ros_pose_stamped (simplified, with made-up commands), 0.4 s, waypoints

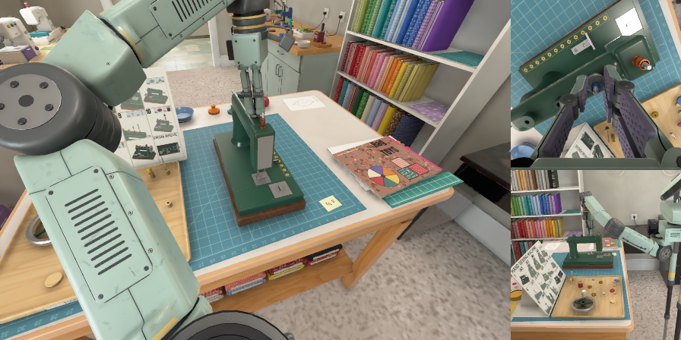R 686 -166 254, -4 -7 -100, -87 50 0, 19. Base. Head -17 43. Camera 235 -24 481, 70 -22 -68, -30 -96 0
pose: {position: {x: 0.6858, y: -0.1662, z: 0.2538}, orientation: {x: 0.500, y: -0.865, z: 0.020, w: 0.037}}
gripper: {position: 0.0189}
base: {forward: 0.0000, left: 0.0000, turn_left: 0.000}
head: {pan: -0.300, tilt: 0.752}

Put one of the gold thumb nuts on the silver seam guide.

pose: {position: {x: 0.6939, y: -0.1468, z: 0.2658}, orientation: {x: 0.500, y: -0.865, z: 0.020, w: 0.037}}
gripper: {position: 0.0380}
base: {forward: -0.0001, left: 0.0002, turn_left: 0.000}
